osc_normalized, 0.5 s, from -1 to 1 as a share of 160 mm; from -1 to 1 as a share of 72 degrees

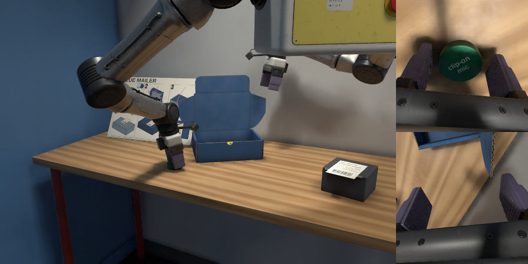R 550 -58 259, 1 21 -98, 100 -3 0, 94. L 423 319 26, 3 -17 -99, -97 -23 1, 74. Camera -689 383 437, 96 -12 -27, -14 -99 -2

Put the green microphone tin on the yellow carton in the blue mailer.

[0.000, 0.002, 0.000, 0.000, 0.000, 0.000, -1.00, 0.002, 0.003, -0.038, 0.000, -0.002, -0.001, 0.03]
